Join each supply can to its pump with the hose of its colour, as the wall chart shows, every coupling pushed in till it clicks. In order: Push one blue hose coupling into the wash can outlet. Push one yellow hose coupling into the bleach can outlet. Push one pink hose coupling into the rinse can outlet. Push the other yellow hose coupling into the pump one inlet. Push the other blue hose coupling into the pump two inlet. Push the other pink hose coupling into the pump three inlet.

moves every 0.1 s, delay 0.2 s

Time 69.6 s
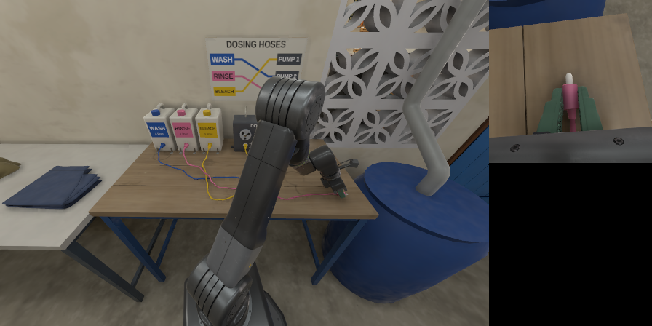C537 R607633370558582497496499400016e522525326

R478475521500482500500
R475480524500482500500
R473485527500481501500
R472489528500481501500
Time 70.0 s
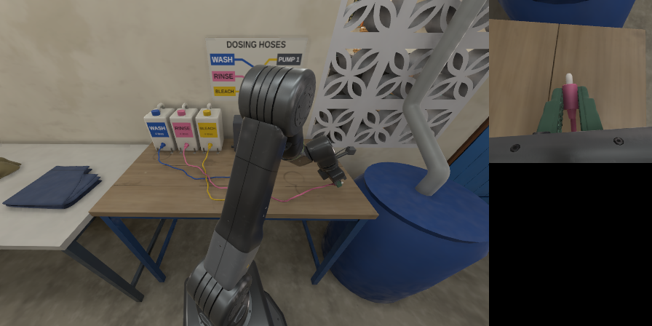C537 R600622377557582511520500402016e514519320

R472492529500482500500
R472495529500482500500
R472498530501481500500
R473500531501481500500
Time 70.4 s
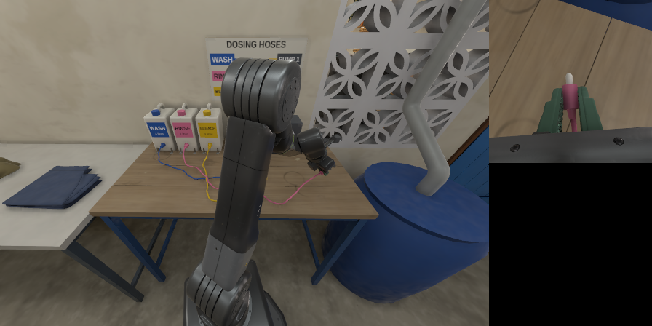C537 R589617389551582526546499411016e508517318

R474502532500482501500
R475504532500482501500
R477505533500481500500
R479506534500481500500
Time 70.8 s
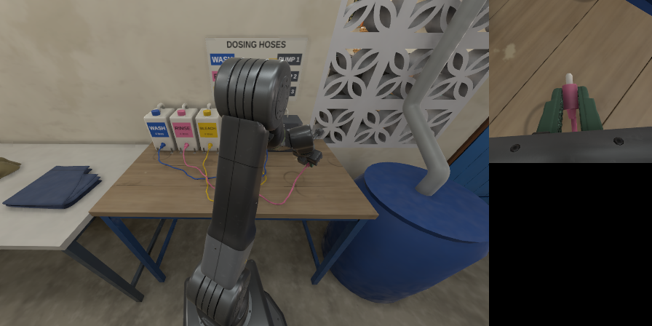C537 R577617403541582539569500428017e505517320

R481508534500482500500
R484509535500482500500
R486509536500481500500
R489509537500481500500
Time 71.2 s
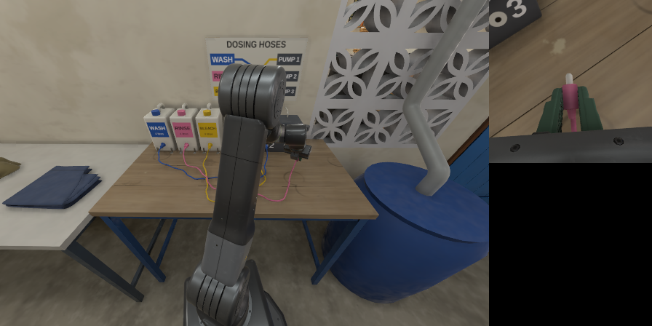C537 R568620418529582549587499450017e506520327

R492508535501481500500
R496506529500482501500
R498503523500483501500
R499501516501486500500
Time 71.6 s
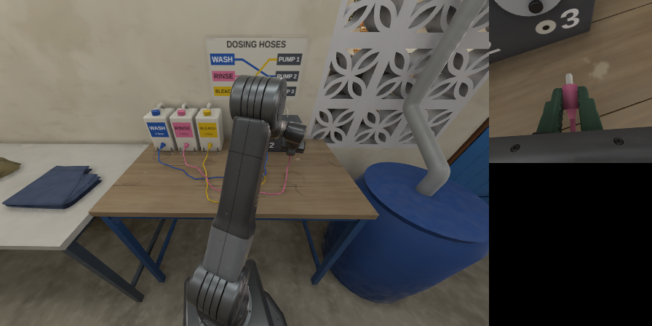C537 R563625435514582555597499477017e510527337

R500499508501491500500
R500498503500496500500
hold
hold
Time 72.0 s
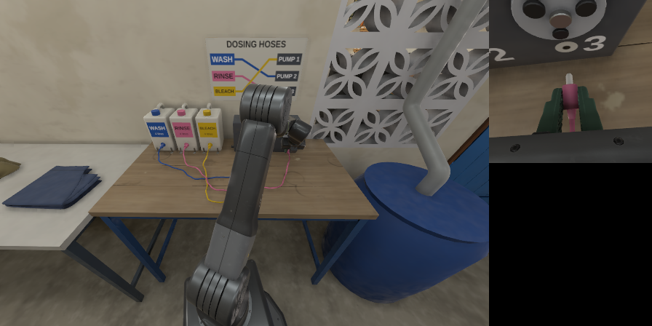C537 R563626443502582557600500497017e514531343

hold
hold
hold
R500499498
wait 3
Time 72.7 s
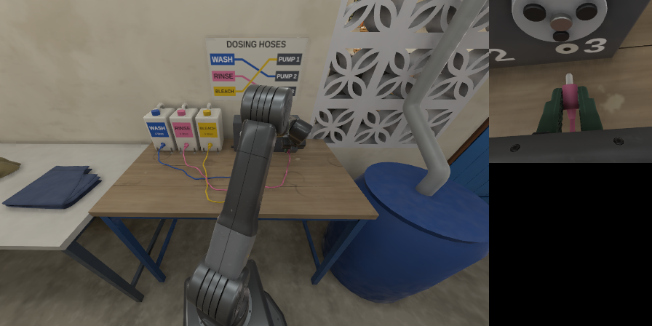C537 R563626443501582557600500498017e514532343

R499498504500499500500
R499497509
R499498514499499499500
R500498515
R500499513500500500500
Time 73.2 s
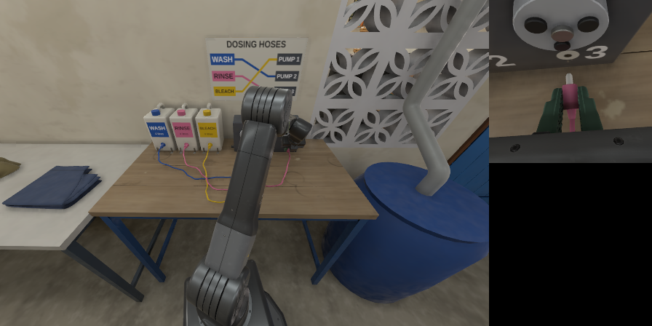C537 R563625446501583556600500499017e515533344

R500499511
R499498510
R499499509
R499499512
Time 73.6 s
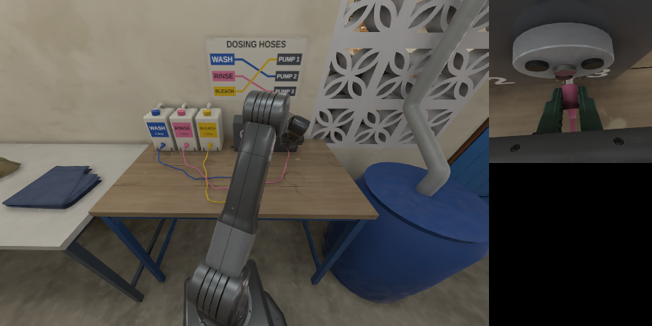C537 R563625452501583556600500499017e515536349

R499499512
R499499512
hold
hold
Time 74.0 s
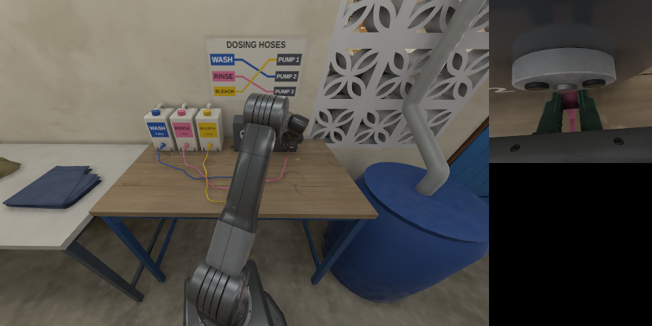C537 R563625455500584555600500499017e516538352

R499499502
R499499497
R499499496
hold
hold
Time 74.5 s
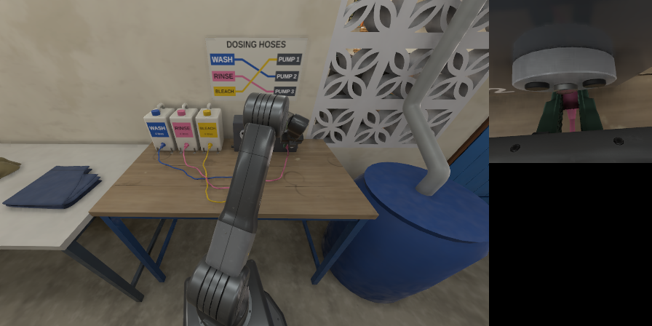C537 R563625454501583556600500499017e515537350

R498499497500500500517
hold
hold
hold
hold
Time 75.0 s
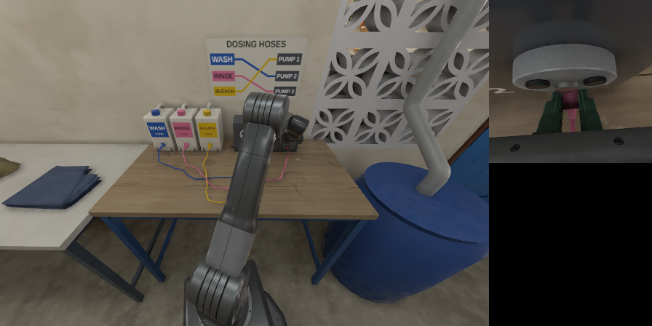C537 R563625454501582557600499499017e515537350

R500499499
hold
hold
hold
